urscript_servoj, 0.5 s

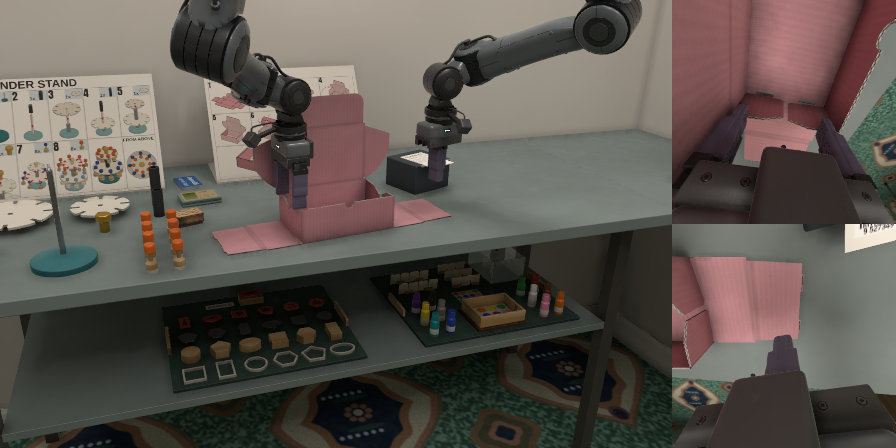R joints -7 27 -22 91 -53 -63 68, 303 -238 92, 1 0 -100, 15 -99 0, 0. L joints 8 15 -39 78 -47 -68 -8, 344 97 83, 1 0 -100, -100 3 -1, 85. Torso joints 704. Base. Camera -798 576 522, 82 -42 -38, -45 -89 1
servoj([-0.1251, 0.4679, -0.3811, 1.5921, -0.9274, -1.0998, 1.1923]) # right
rq_move(255) # right
servoj([0.1358, 0.2544, -0.6886, 1.3620, -0.8248, -1.1882, -0.1322]) # left
rq_move(24) # left
set_torso([0.704])
set_base([0.000, 0.000, 0.0000])

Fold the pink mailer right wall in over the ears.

servoj([-0.0783, 0.4594, -0.3067, 1.4288, -0.8816, -1.0234, 1.2082]) # right
rq_move(254) # right
servoj([0.1363, 0.2621, -0.7184, 1.3411, -0.7913, -1.1624, -0.1412]) # left
rq_move(23) # left
set_torso([0.703])
set_base([0.000, 0.000, 0.0001])
